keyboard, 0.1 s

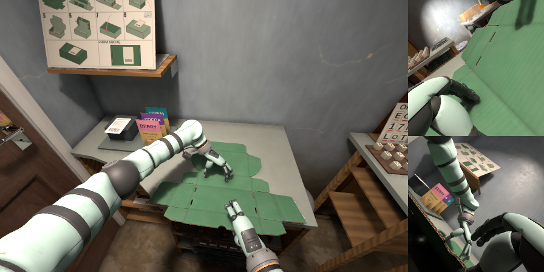R 65 466 193, -18 74 65, -19 -68 71, 46, tips 13 9 105, 18 67 105, 4 68 105. L 39 552 386, -1 97 -25, -98 4 21, 71, tips 15 4 105, 17 -76 106, 4 -81 105. Base. Head 8 34. Camera 1368, -1 66 75, 100 2 0

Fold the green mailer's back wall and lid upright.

R> d3 r17 w15 k1 e3 x4 L> x15
